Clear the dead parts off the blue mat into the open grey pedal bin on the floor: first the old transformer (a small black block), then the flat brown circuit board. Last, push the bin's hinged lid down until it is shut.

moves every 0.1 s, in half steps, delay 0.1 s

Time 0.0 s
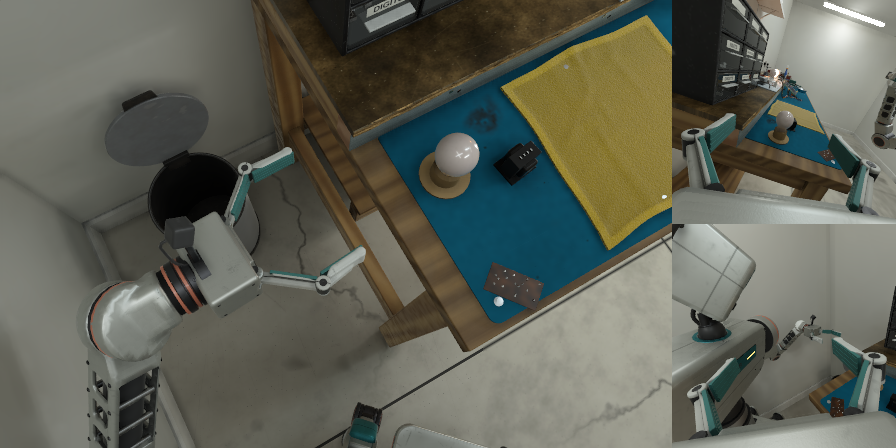C574 R604602247400507495494495600144e686676223 L499647301583507555556489418144e434698203

hold
R498494498e510488492 L500492500e496492497
R499478494502500498500e527464479 L498476498502500498500e487476495
R498458491e538434463 L499456496e479454494
R498440491504500499500e540414455 L499440496e474438495
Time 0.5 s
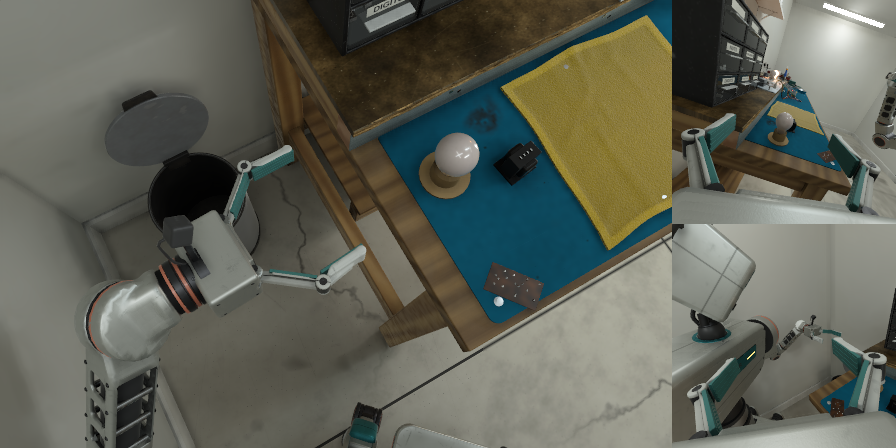C574 R604599246400508495494494600144e689671221 L499644301583506555555490417144e432695202

R499432496e534404454 L498430498502500500500e472426498
R500436500e525410456 L500436500e474426497
R502442502e518418461 L500442500e478430496
R501448504e513426464 L500450502e483434495
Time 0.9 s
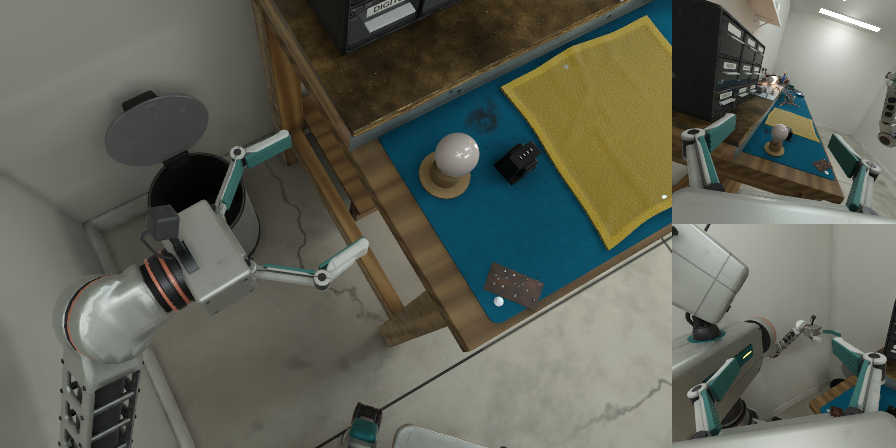C574 R604588245400508494494493600144e694655213 L499632301583505555555491417144e428682202

R501450504498500502500e512430468 L500452502e485436493
R501454504e510432469 L502454502498500502500e485436493
R501456504e512432470 L502458502e484434491
R497502495e497508505 L498506498500500500500
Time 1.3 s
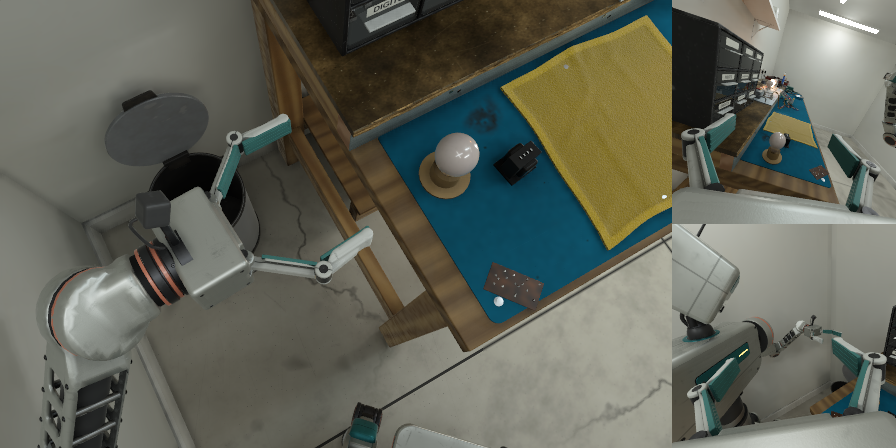C574 R605586249400506494494496600144e696648208 L500627301583506555555491417144e427675201

L495496497
hold
R495494495502500498500
hold
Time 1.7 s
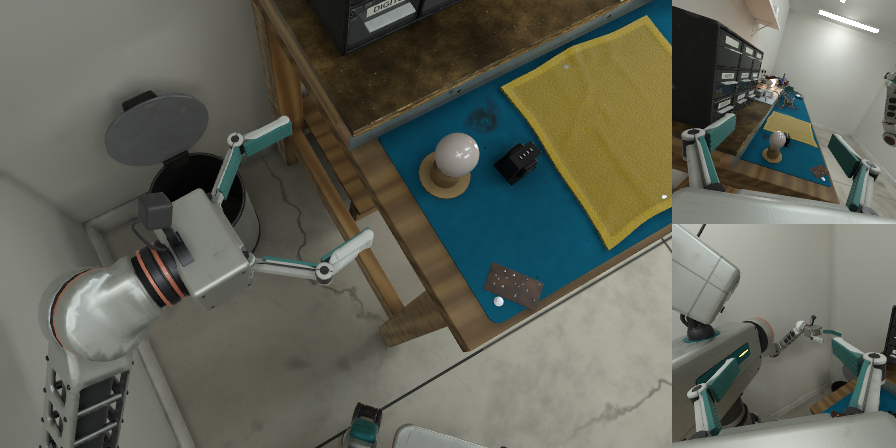C574 R604583246400507494494494600144e695648210 L500627301583505555555491417144e427676201

hold
L500498500500500498500
L506496501500502498500
L516492503501504496500
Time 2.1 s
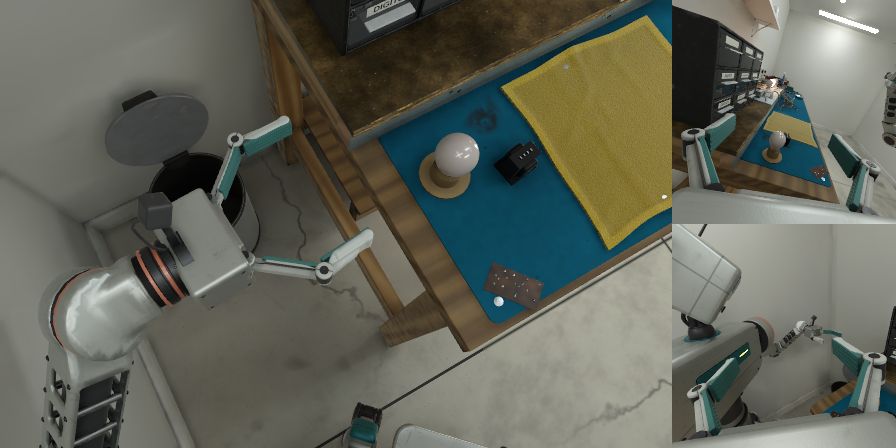C574 R604582246400507494493493600144e695647210 L500626301584505555555491417144e427676202

L529486506501506494500
L542482506502508492500e500500529
L550478506502510490500e499496535
L558474505502512488500e500494541
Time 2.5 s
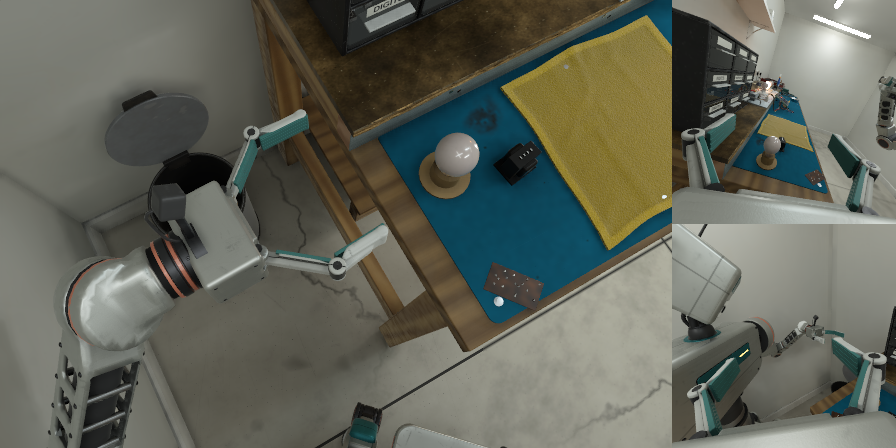C574 R604582246400507494493493600144e695648210 L506624302586501551551489415144e427676207

L566472505503516486500e502494549
L575470505503516486500e503492556
L579468503501518484500e502488560
L583468502499518484500e504484562
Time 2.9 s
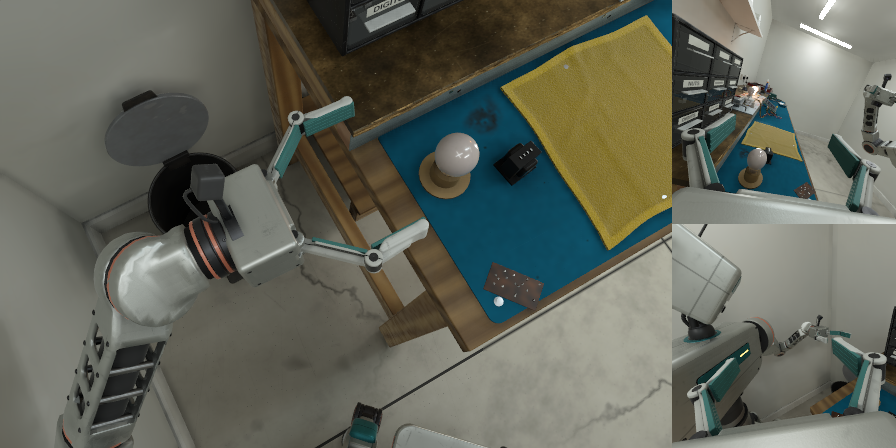C574 R604582246400507494493493600144e695648210 L518619303590493543542487410144e427674216

R500500500 L588468499499518485500e504480564
L590472497497518485500e503476566
L591476495494518487500e501470567
L589480495493516486500e501466567
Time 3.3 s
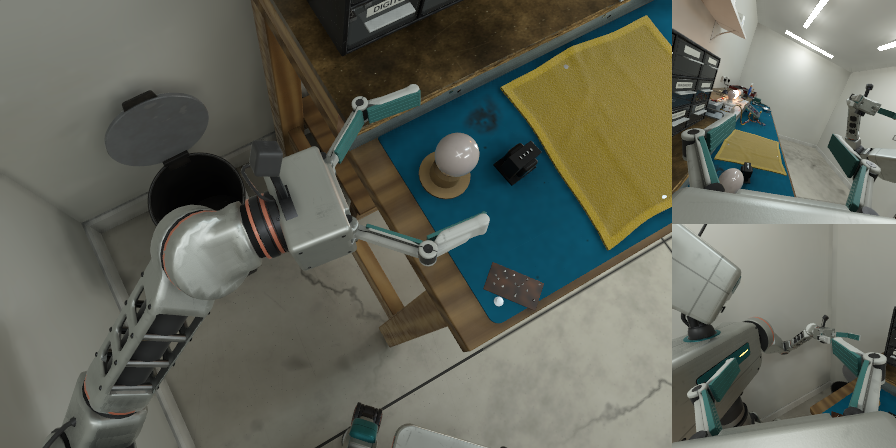C574 R604582246400507494493493600144e695647210 L533614303593486533530482406144e428670227

L587486495492514490500e499462565
L582492496490512490500e500458563
L578500497489512492500e499454559
L571508500487508493500e497450556
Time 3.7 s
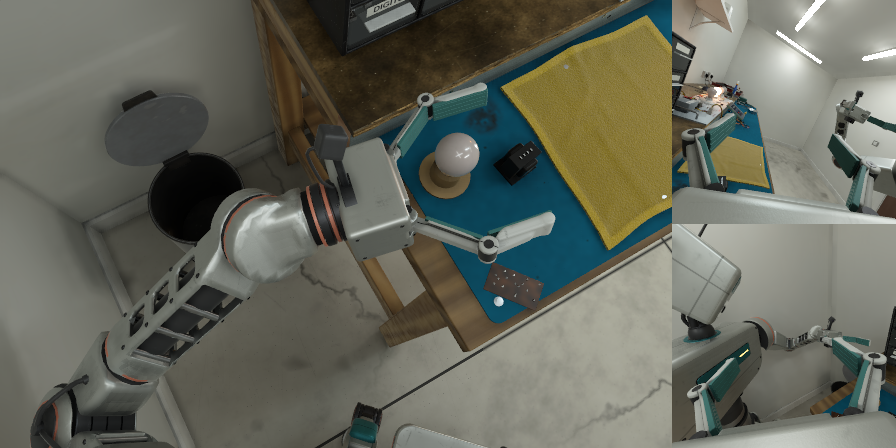C574 R604582246400507494493493600144e695648210 L548612302595481526521475405144e428663238

L562516504486506497500e494446552
L553522509486502499500e493444547
L544528515485500501500e492442541
L535534519484496501500e491442535
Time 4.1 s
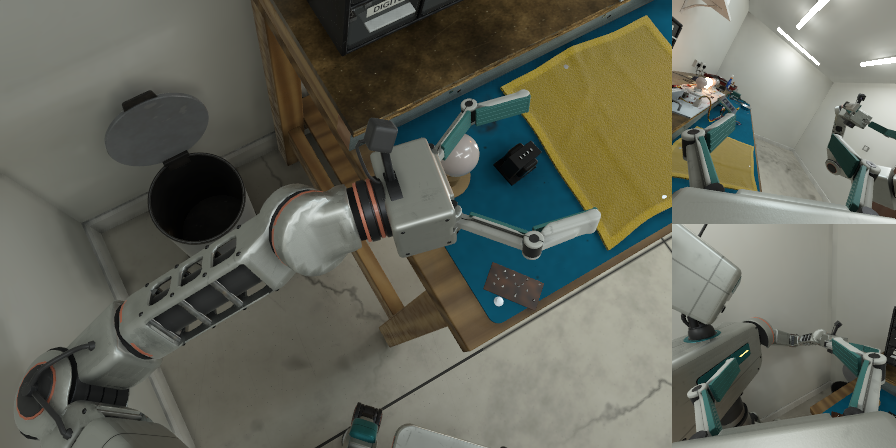C574 R604582246400507494493493600144e695648210 L558615303595482525518467407144e427655247

L526540523484494501500e488442530
L515544527485492503500
L506548534485490503500
L497546536487488506500
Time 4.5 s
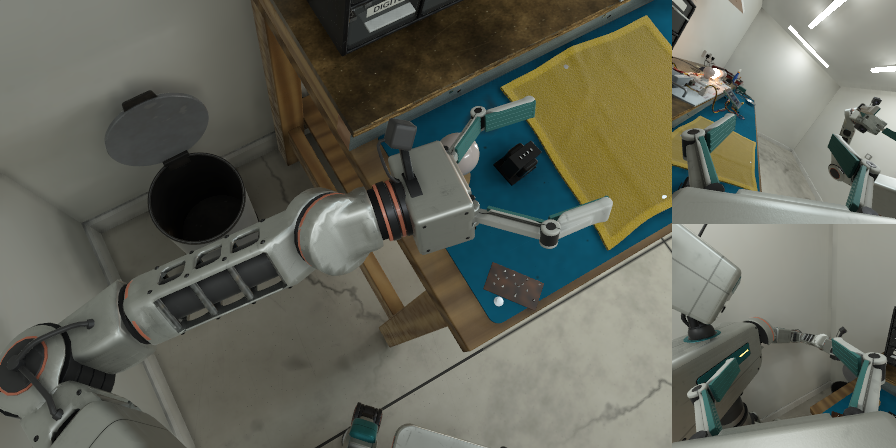C574 R604582246400507494493493600144e695648210 L562622308594485530522459412144e425646251

L491546535487486504500
L482544537489484504500
L479544537491484504500
L475540536491484504500
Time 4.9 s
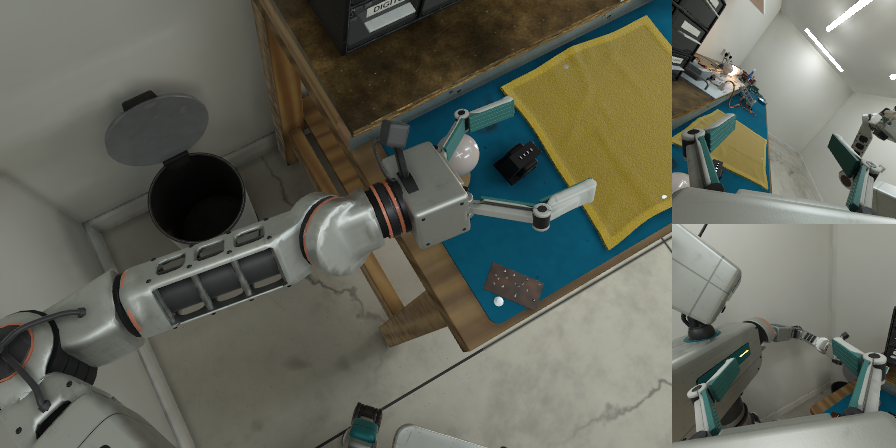C574 R604582246400507494493493600144e695648210 L560630314591489539530453417144e423638253

L473536533493486505500
L474532529493488505500e490470500
L475526526495490503500e490472498
L478520520496490501500e492476498
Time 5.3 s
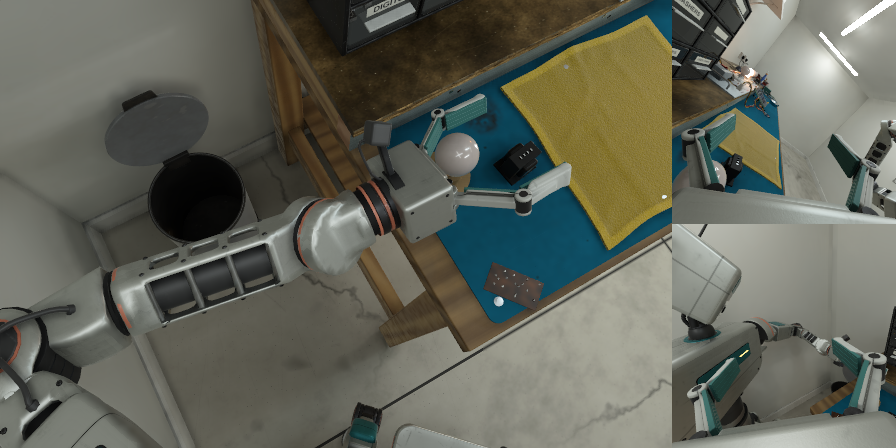C574 R604582246400507494493493600144e695648210 L555636319588493546538451421144e421633253

L483516515496492501500e494484499
L488512510e496490499
hold
hold
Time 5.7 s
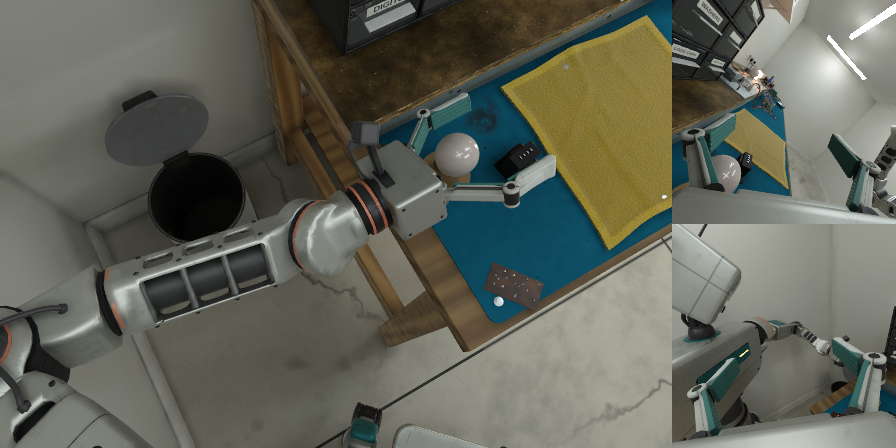C574 R604582246400507494493493600144e695648210 L553638321587495550541450424144e421631253

hold
hold
L502502502502498502460
L504508511504496509460
L508512522509492516460
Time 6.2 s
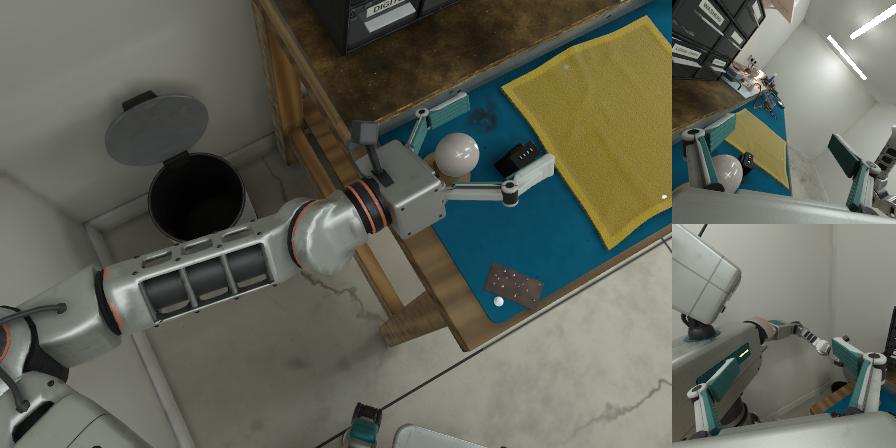C574 R604582246400507494493493600144e695648210 L553638322586495550541450424144e421630253

L516518534511488525460
L523522539512486533466e530446547
L529524540509482538500
L535526538506480542500
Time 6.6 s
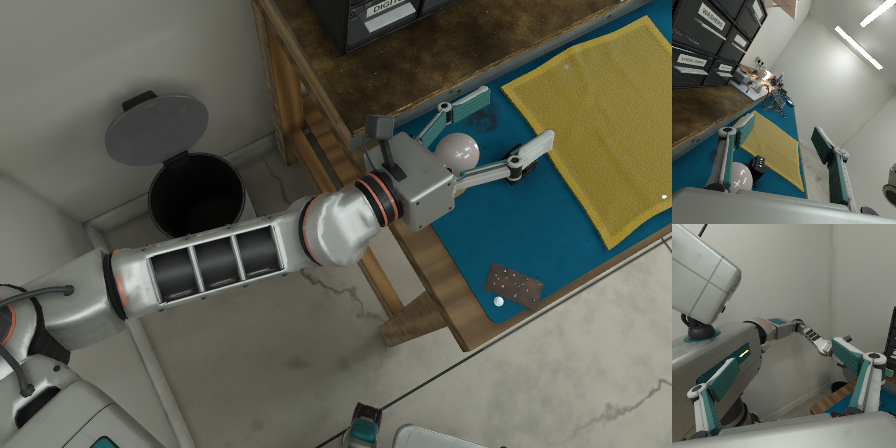C574 R604582246400507494493493600144e695647210 L556641327583504556553462424085e425622261

L540528536504478544500
L542528533502474543500
L544528527496470540500
L543528519493468537500
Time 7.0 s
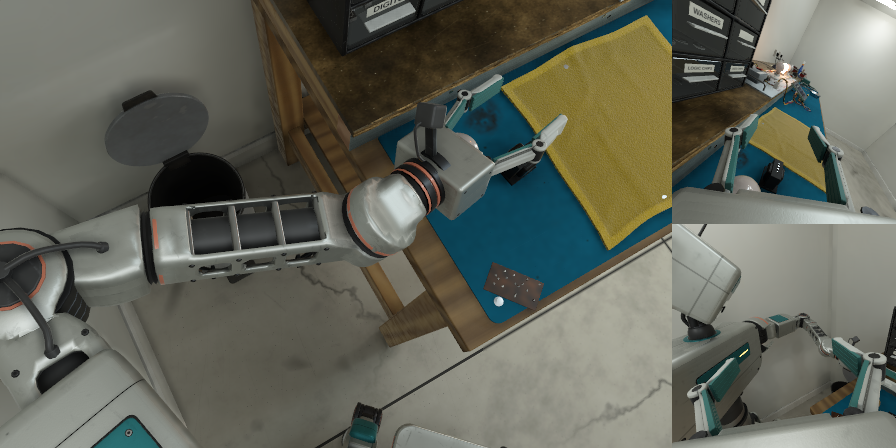C574 R604582246400507494493493600144e695647210 L563645333572521566569479431085e438610272

L545526511489464533500
L542526504486462528500
L540526496486458522500
L536526491484456517500e636472545
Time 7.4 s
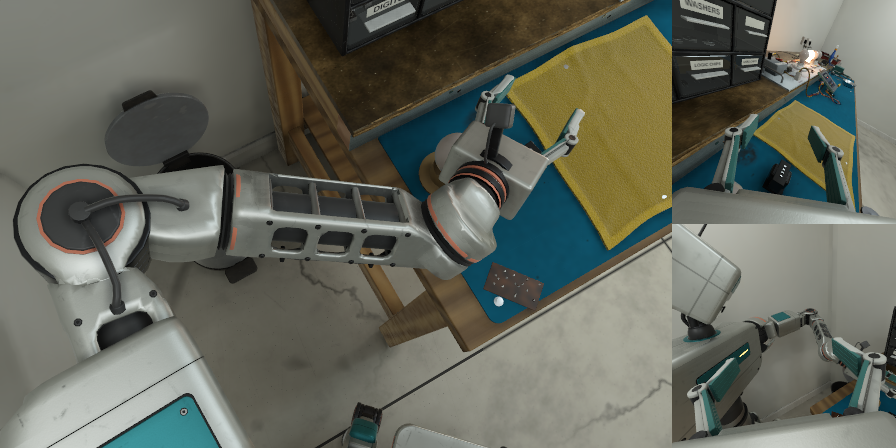C574 R604582246400507494493493600144e695647210 L570649335552537577585490448085e457603282

L534526484485454515500e639478538
L532524482485454513500
L527524477486454509500
L523526474488452508500
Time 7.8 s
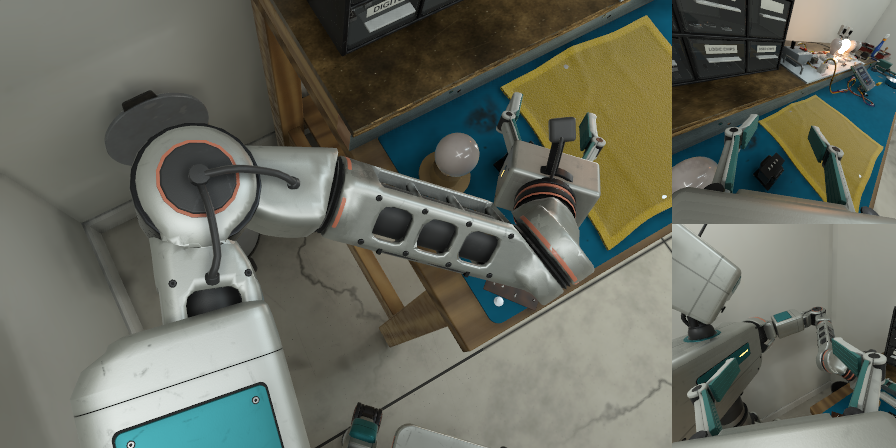C574 R604582246400507494493493600144e695647210 L576654333527547584596494473085e480600288

L518528471489452506500
R500500500 L514526468491452504500
L511524467493452505500
L507526467495452503500
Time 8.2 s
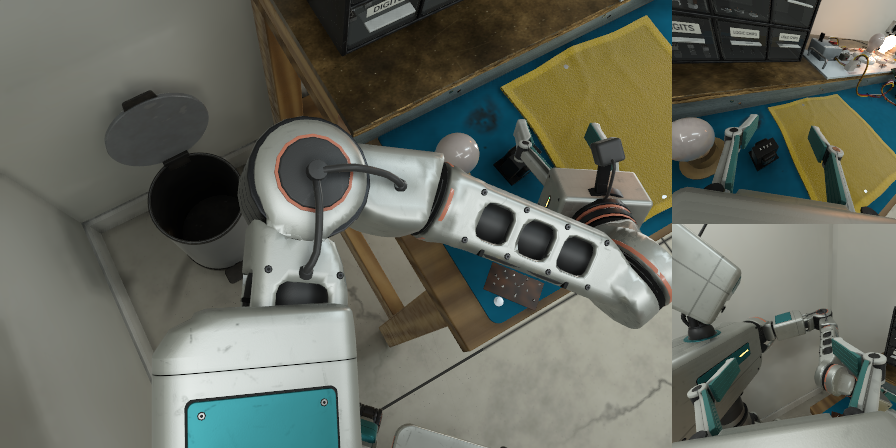C574 R604582246400507494493493600144e695647210 L579658328502553585600496501085e501600288

L506524471497452504500e615472474
L503522474498452502500e608466468
L500518478498452502500
L498518479498452502500
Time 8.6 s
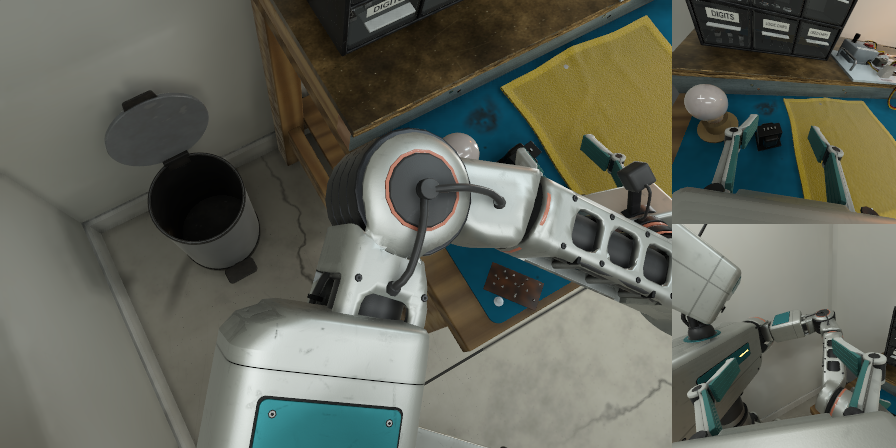C574 R604582246400507494493493600144e695647210 L580662323477554581596498529085e519596283

L497514485498454502500
L496510491498458502500
L495506495498466502500
L496504499498474502500
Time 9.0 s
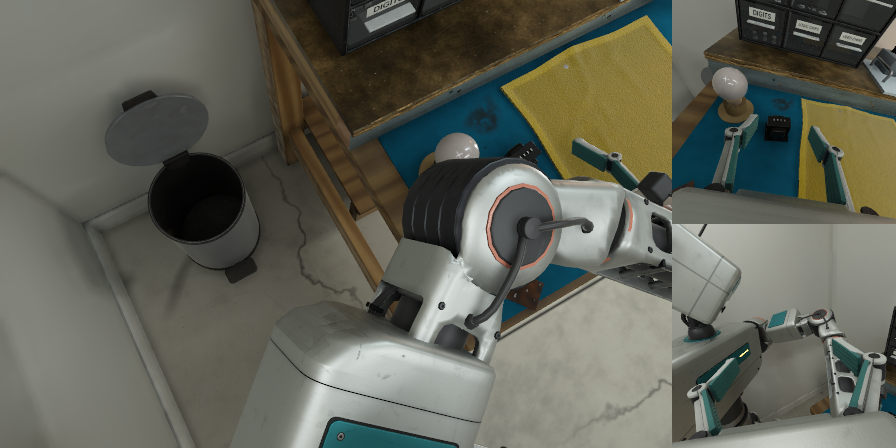C574 R604582246400507494493493600144e695647210 L579665321456555571585499553085e532594278

L498502500498482500500
L500500500
hold
hold
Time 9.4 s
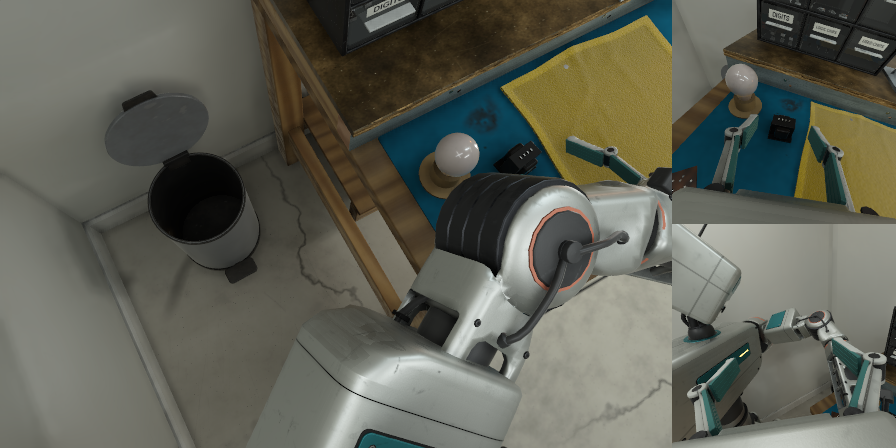C574 R604582246400507494493493600144e695647210 L579665321449556566579500562085e535595276

hold
L491518515
L482536527
L472552539500498500500
L472556539
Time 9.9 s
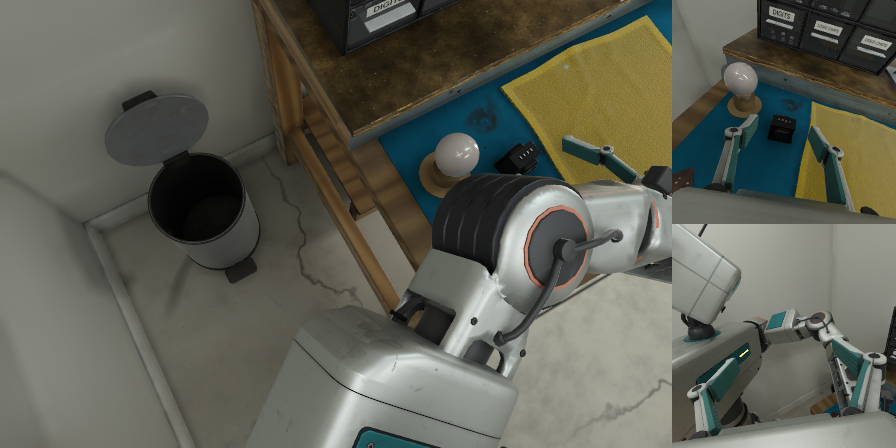C574 R604582246400507494493493600144e695647210 L577669323449556565579500562085e533599278

L475550534
L481542525
L489526516
L495514507
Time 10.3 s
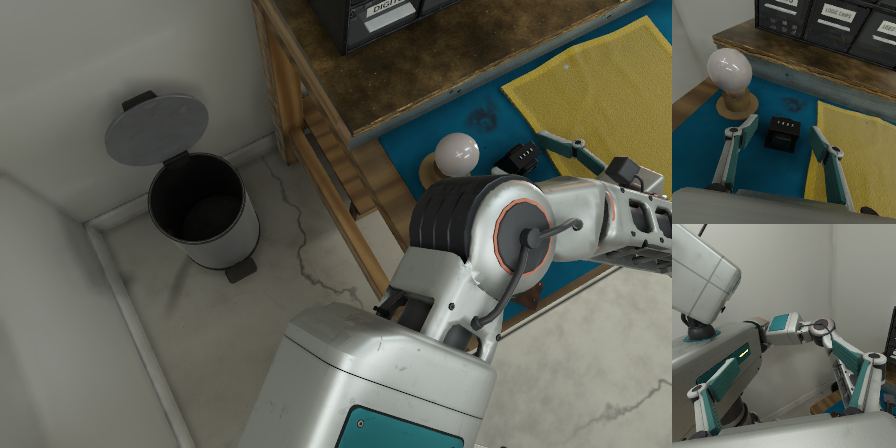C574 R604582246400507494493493600144e695647210 L573677329448556565578500562085e531605280

hold
hold
hold
L500500500500500500460
L500500500500500500460
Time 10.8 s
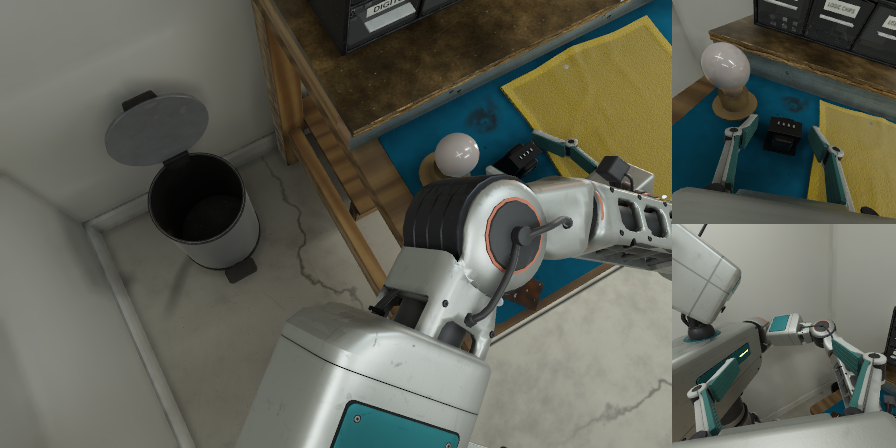C574 R604582246400507494493493600144e695647210 L573678329448556565578500562085e531605280

L500500500500500500460
hold
L500500500500500500460
L500500500500500500460
